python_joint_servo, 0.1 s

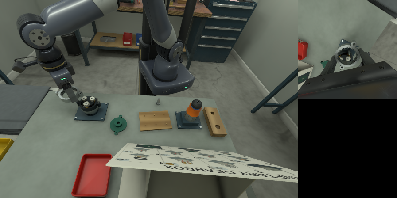R joints 74 39 67 0 74 -4, 209 -500 135, 1 0 -100, -94 -35 0, 71. Torso joints 482. Base. Camera 639 -370 522, -60 29 -75, 36 93 7
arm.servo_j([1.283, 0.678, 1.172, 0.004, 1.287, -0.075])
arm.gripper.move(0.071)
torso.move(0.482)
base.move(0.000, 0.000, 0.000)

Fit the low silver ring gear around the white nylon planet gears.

arm.servo_j([1.248, 0.600, 1.312, 0.004, 1.233, -0.032])
arm.gripper.move(0.061)
